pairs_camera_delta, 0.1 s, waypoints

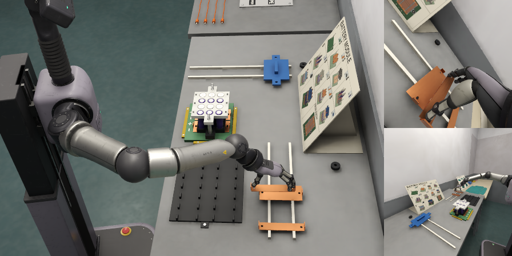R 238 167 1561, 11 74 66, 99 -6 -11, 81, tips 14 -13 102, 17 88 104, 3 101 103, -11 89 102. Base. Camera 1263, -9 -74 -67

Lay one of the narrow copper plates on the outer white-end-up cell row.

position x=-45 y=-94 z=+58 rotation rx=+0.1 ry=-0.7 rz=-0.6 thumb thumb_x=+0 thumb_y=-10 thumb_z=-4 middle middle_x=+0 middle_y=+1 middle_z=+1 ring ring_x=+0 ring_y=+0 ring_z=+0 | base forward=+0 left=-1 turn_left=+0.0
